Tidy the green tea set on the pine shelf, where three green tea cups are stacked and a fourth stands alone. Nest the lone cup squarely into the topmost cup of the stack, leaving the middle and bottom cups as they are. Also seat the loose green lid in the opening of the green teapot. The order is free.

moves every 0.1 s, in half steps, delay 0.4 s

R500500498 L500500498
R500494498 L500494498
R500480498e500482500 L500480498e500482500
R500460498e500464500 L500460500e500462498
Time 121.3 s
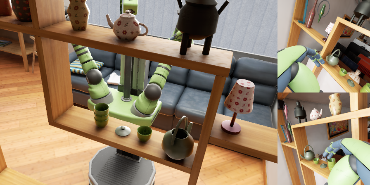C531 R445610563571567478503465406118t515472641i523610644m506610644e387627681 L556609559437558448439504579118t515527641i523390644m506390644e577648675

R500446500e500448500 L500446498e500448498
R500444500e502446500 L500444498e500446498
R500452500e500450502 L500452498e500450500
R500466498e498458502 L500466500e500462504
hold
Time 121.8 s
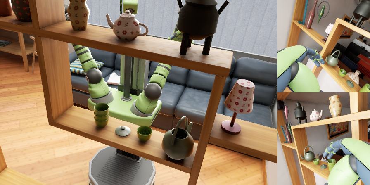C531 R445606563571567478503465406118t515472641i523610644m506610644e387624681 L557606559437558448439504579118t515527641i523390644m506390644e577645674

hold
hold
L500498498
hold
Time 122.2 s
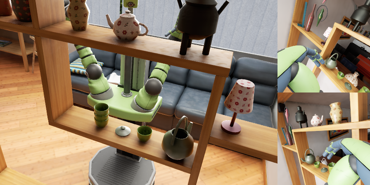C531 R445597563571567478503465406118t515472641i523610644m506610644e387615681 L557597559437558448439504579118t515527641i523390644m506390644e577636674

hold
R514510486498502496500t500504502i500495500m500495500
R532522474496502490500t500510502i500490500m500489500
R558540454492506482500t500510502i500488500m500488500
R574550442490508478500i500495500m500495500
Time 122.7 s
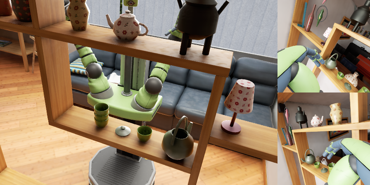C531 R445597563571567478503465406118t515472641i523610644m506610644e387614681 L557596559437558448439504579118t515527641i523390644m506390644e577636675

R584558430490512478500t500503500
R584562424492516480500t500507501i500495500m500498500
R584566420494520482500t500500499i500498500
R578564422496522484500t500505501i500496500m500497500
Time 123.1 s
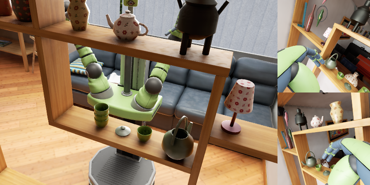C531 R452601558575561474499462407102t515482643i523599644m506599644e387614681 L557596559437558448439504579118t515527641i523390644m506390644e577636675

R560550438496520490500t500516502i499489500m500493500
R538532456498514494500t500499500i500501500m500499500
R524520472498510496500i500504500m500501500
R520518476500508498500
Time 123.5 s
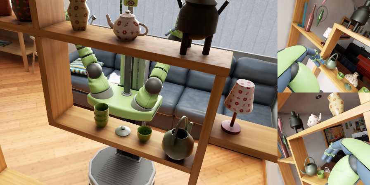C531 R467612544579550464485459410096t515486643i523596644m506597644e389611675 L557596559437558448439504579118t515527641i523390644m506390644e577636675

R520518476500508498500
R520516474500508498500t500500499
R522516474500508498500
R522518474500508498500t500499498
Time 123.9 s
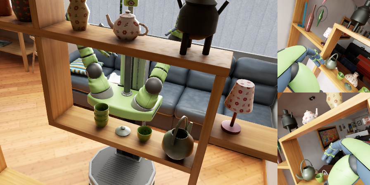C531 R474618536577547457476459412096t515484645i523596644m506596644e395607668 L557596559437558448439504579118t515527641i523390644m506390644e577636675

R520520474500508498500t500500498
R520520474500510498500
R520518474502510500500
R520518474502510500500
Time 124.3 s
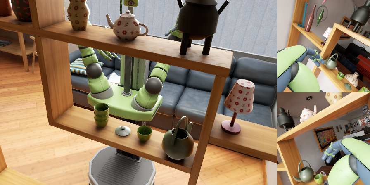C531 R478621531575546453471459414096t515485644i523597644m506596644e400604665 L557596559437558448439504579118t515527641i523390644m506390644e577636675

R518518474502508500500
R522522468500510498500
R536536448502518498500e504498416
R554552426504526498500
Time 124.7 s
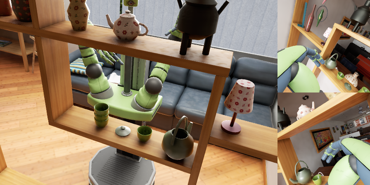C531 R482624527573546449466460415096t515485643i523597644m506596644e403603660 L557596559437558448439504579118t515527641i523390644m506390644e577636675

R562564408508532498500
R564568404510534498500
R562566404510536498500
R558566404512538498500
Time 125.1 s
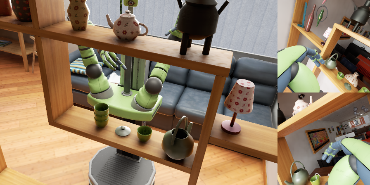C531 R487629519569546444459461418096t515485643i523597644m506596644e404602651 L557596559437558448439504579118t515527641i523390644m506390644e577636675

R556566402514540496500
R552566404516540492500
R548562406518540490500
R544558412518538486500
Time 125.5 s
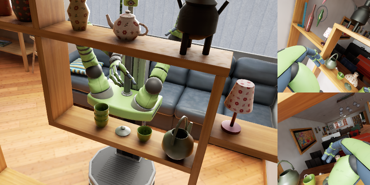C531 R497641502556549433442466426096t515485643i523597644m506596644e410605624 L557597559437558448439504579118t515527641i523390644m506390644e577636675

R540552420518536486500
R532546430516532484500
R524534446512526486500
R516524462508520490500
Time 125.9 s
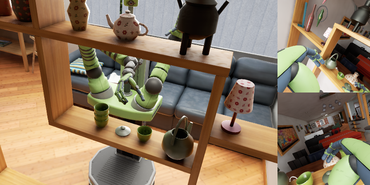C531 R506653484542554427424477439096t515485643i523597644m506596644e426613600 L557597559437558448439504579118t515527641i523390644m506390644e577636675

R506512480504512494500
hold
hold
hold
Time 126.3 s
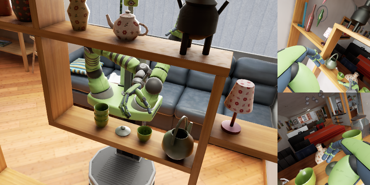C531 R512661472533558426412489453096t515485643i523597644m506596644e441624586 L557597558437558448439504579118t515527641i523390644m506390644e577636675

hold
hold
hold
hold
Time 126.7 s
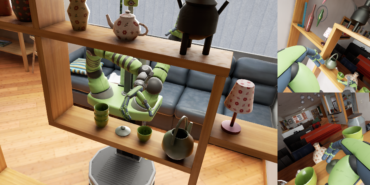C531 R512663470531559425410492456096t515485643i523597644m506596644e445627583 L557597559437558448439504579118t515527641i523390644m506390644e577636675

R496496502
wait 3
R506506484
R514514464
R522524444
R526528436
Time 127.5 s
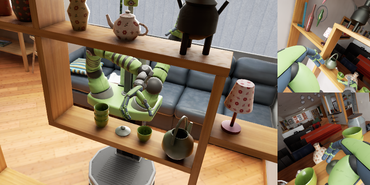C531 R512662470531559425410491456096t515485643i523597644m506596644e444627584 L557597559437558448439504579118t515527641i523390644m506390644e577636675

R524526440500498500500
R520522448
R514518460
R512516470
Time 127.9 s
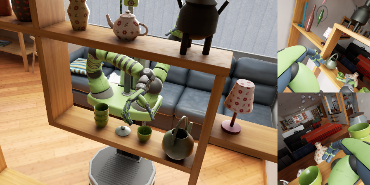C531 R515665463531559425410491456096t515485643i523597644m506596644e448631580 L557597559437558448439504579118t515527641i523390644m506390644e577636675

R506510482
hold
hold
hold
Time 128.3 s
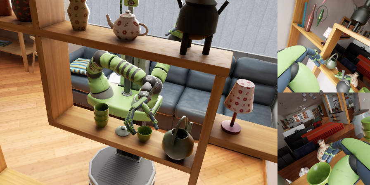C531 R519670454531559426411492456096t515485643i523597644m506596644e456640574 L557597559437558448439504579118t515527641i523390644m506390644e577636675

Rt500500502i500498500m500497500
Rt500503502i500495500m500495500
Rt500505500m500495500
Rt500505499i500495500m500495500
Ri500495500m500495500
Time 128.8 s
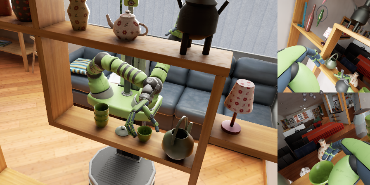C531 R520671452531559426411491456096t515485643i523597644m506596644e458643573 L557597559437558448439504579118t515527641i523390644m506390644e577636675

Ri500495500m500495500
Rt500505499i500495500m500495500
Rt500503500i500495500m500495500
Rt500503500i500495500m500495500
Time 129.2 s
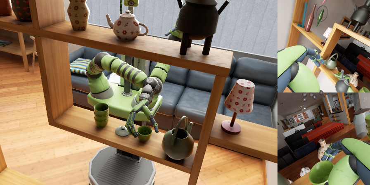C531 R520671452531559426411491456088t515488646i523591644m506591644e458643573 L557597559437558448439504579118t515527641i523390644m506390644e577636675

Rt500498499i501500500m500495500
Rt500501501i500499500m500499500
Rt500506502i500496499m500499499
Rt500512503i499493499m500498499
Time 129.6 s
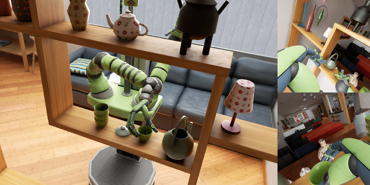C531 R520671452531559426411491456079t515491644i523585644m506584644e458643573 L557597559437558448439504579118t515527641i523390644m506390644e577636675

Rt500511503i499493499m500497499
R498496502i499492499m500496499
R498484502m500495499
R496466502
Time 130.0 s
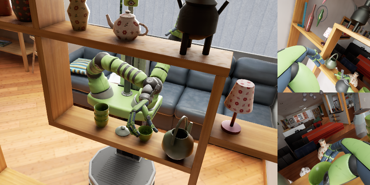C531 R520671452531559426411491456076t515492644i523583644m506583644e458643573 L557597559437558448439504579118t515527641i523390644m506390644e577636675

R488440506
R476424512
R452418522
R430422530
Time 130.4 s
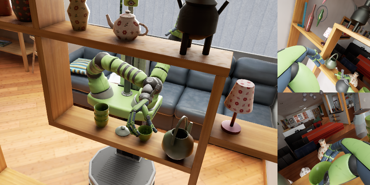C531 R520669452531559426411491456073t515495645i523583644m506583644e458643573 L557597558437558448439504579118t515527641i523390644m506390644e577636675

R410432538
R402438542
R398444544
R398446544
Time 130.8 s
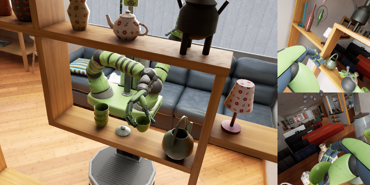C531 R515657454531559426411491456073t515495645i523583644m506583644e456639575 L557597558437558448439504579118t515527641i523390644m506390644e577636675

R396454544
R396462544t500506501
R398476544
R404488540
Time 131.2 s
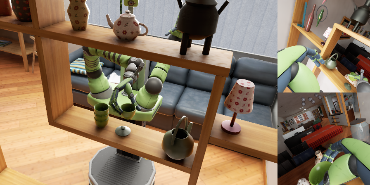C531 R498646461532559425411491456073t515495645i523583644m506583644e440627583 L557597559437558448439504579118t515527641i523390644m506390644e577636675

R422496534
R444500524
R470500514
R486502506
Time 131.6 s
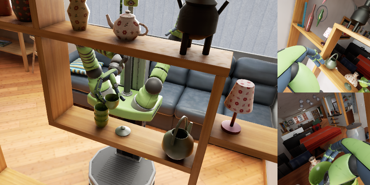C531 R480640468531559425411491456074t514494644i523583644m506582644e424618593 L557597559437558448439504579118t515527641i523390644m506390644e577636675

R496500502
hold
hold
R498514502498500498500
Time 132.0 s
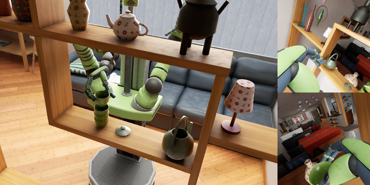C531 R471640472531559425411491456074t514494644i523583644m506582644e416614600 L557597559437558448439504579118t515527641i523390644m506390644e577636675

R496530500496500498500
R494540500496500498500
R494534500
R496526500498500498500
R498522502
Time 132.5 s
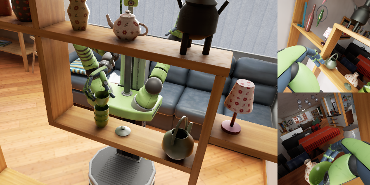C531 R470641472532559425411492456074t514494644i523583644m506582644e416614600 L557597559437558448439504579118t515527641i523390644m506390644e577636675

hold
R498506502
Rt501507502i500493500m500496500
hold
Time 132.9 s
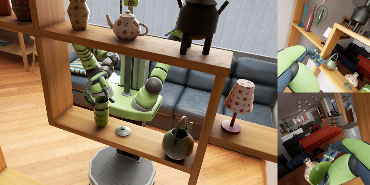C531 R470647472532557424411492456074t514494644i523583644m506582644e415615600 L557597559437558448439504579118t515527641i523390644m506390644e577636675

hold
Rt501504501i500495499m500497499
Rt500501500i500498499m500499499
Rt500499500i500501500m500501500
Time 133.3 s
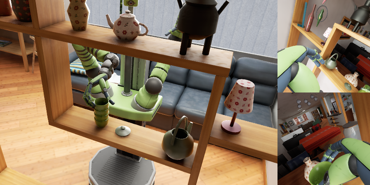C531 R470649472532556424411492456074t514494644i523583644m506582644e415615599 L557597559437558448439504579118t515527641i523390644m506390644e577636675

Rt499499502i500501500m500502500
Rt500501502i500502500m500502500
Rt500497499i500503500m500503500
Rt500493498i500507500m500506500
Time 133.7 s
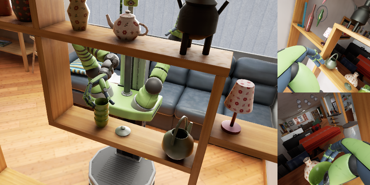C531 R470649472532557424411492456074t515494645i523583644m506582644e415615599 L557597559437558448439504579118t515527641i523390644m506390644e577636675

Rt500496498i500509500m500510500
Rm500508500
Rt500498502
R498498504t500500499
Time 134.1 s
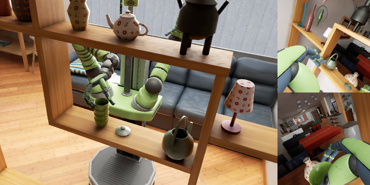C531 R470649472532557424411492456078t515492646i523586644m506585644e415615599 L557597559437558448439504579118t515527641i523390644m506390644e577636675

R494492514
R488484528
R480472544t501501499
R476466556500502500500
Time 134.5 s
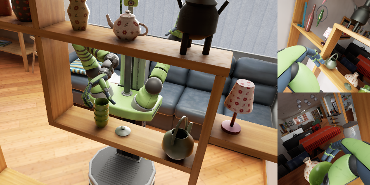C531 R470649472532557424411492456091t515488645i523594644m506594644e415615599 L557597559437558448439504579118t515527641i523390644m506390644e577636675

R482468564498506504500
R492474564498512508500
R504484552496514510500
R510492538496516510500
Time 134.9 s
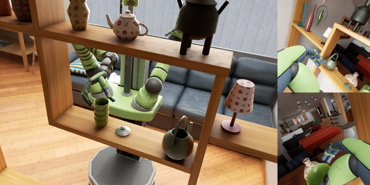C531 R468647475532556424411492456092t515488643i523594644m506595644e413613603 L557597559437558448439504579118t515527641i523390644m506390644e577636675

hold
R504500510
R498500502
hold
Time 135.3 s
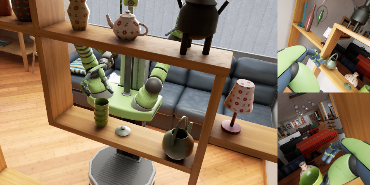C531 R466642486526556422409488461092t515487643i523595644m506595644e412609611 L557596559437558448439504579118t515527641i523390644m506390644e577636675

hold
hold
hold
hold
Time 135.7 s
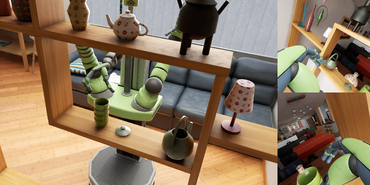C531 R467642488521556420407485466092t515487643i523595644m506595644e414608612 L557597559437558448439504579118t515527641i523390644m506390644e577636675

R498500500
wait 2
R498500502m500499500
Rt500496500i498505500m499485498
Rt500490499i495510500m499455477
Rt500485498i493514500m500444451
Ri494511500m501460445
Rm501484468
hold
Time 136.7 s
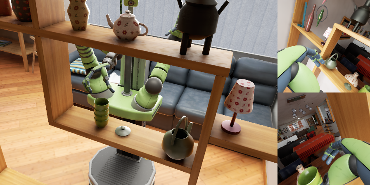C531 R467642488521556420407485465091t515485643i522597644m505585642e414608611 L557597559437558448439504579118t515527641i523390644m506390644e577636675

Rm501499493
hold
R506504500500504500500t500510502i500494500
R518510500500510498500t500513505i500488500m500500499
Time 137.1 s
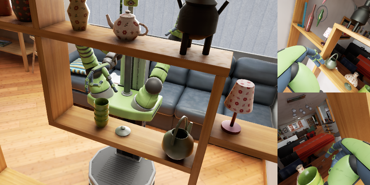C531 R467642488521556420407485465085t515473641i515611644m506534587e414608612 L557597559437558448439504579118t515527641i523390644m506390644e577636675

R538522500498516496500t500514503i500489500
R556532498496524492500t500512500i500489500
R570542498496530490500t500506499i500489500
R578546496496536488500t500504499i500489500
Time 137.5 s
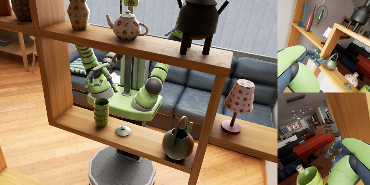C531 R467643488520556420407485466078t515477642i515607644m507533581e414608611 L557596559437558448439504579118t515527641i523390644m506390644e577636675

R582550496496538490500t500506501i500489500
R584550496494538490500i500488500
R582548498494536490500i500488500
R578544498494534490500t500506499i500488500
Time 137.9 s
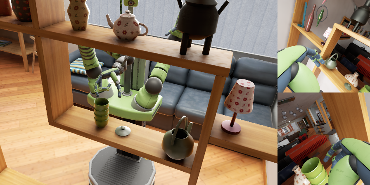C531 R477649488510554416402489481057t515491644i515591644m507533581e424611603 L557597559437558448439504579118t515527641i523390644m506390644e577636675

R564538498496530490500t500505500i500494500 L496498502
R550530498496524492500t500508501i500496500
R530520500498516494500t500510501
R514510500t499511501
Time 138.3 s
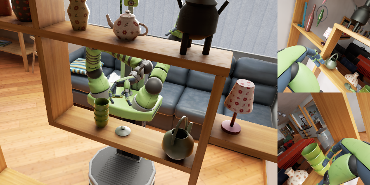C531 R491657487494551414400496504044t515496645i515577644m507533581e443620591 L557597559437558448439504579118t515527641i523390644m506390644e577636675

Rt499501500i500496499m500500499
Rt499501500i500499500m500499500
R498498502
Rt499506501i500498500m500499499
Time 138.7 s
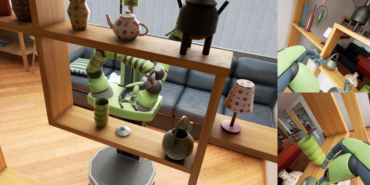C531 R499663486484550415402500518033t516504646i515571644m507534581e458629585 L557597559437558448439504579118t515527641i523390644m506390644e577636675

Rt499502500i500501500m500499500
R498500500498500500500t499505500
R496510488492500502500t499502500i500499499m500499500
R494522474486500504500t499503501i500497499m500499497
R490534462478498504500t499501500i499500500m500499501
R490536458474498506500t499504500i500499500m500499499
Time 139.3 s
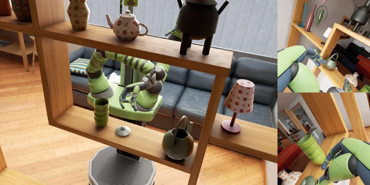C531 R500663486484550415402500518030t516507646i515569644m506535580e459630585 L557597559437558448439504579118t515527641i523390644m506390644e577636675

R490532462472498506500i500499500m501499497
R492526468474500506500t499502500i500502500m500499501
R492518472474500506500m500499501
R492518474476500506500
